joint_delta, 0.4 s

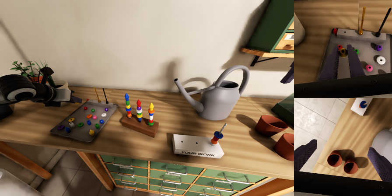R joints 155 55 -125 84 -58 115 -85, 392 -387 327, 0 0 -100, 94 34 0, 128. L joints 99 84 -95 116 -120 60 50, 547 438 122, 70 12 -70, 17 -99 0, 21. Torso joints 307. Base. Head 6 35. Camera 158 9 443, 81 9 -57, 10 -99 0

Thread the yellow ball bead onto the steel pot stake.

R500499500499500501499500 L614452515573607588474479 B500500500
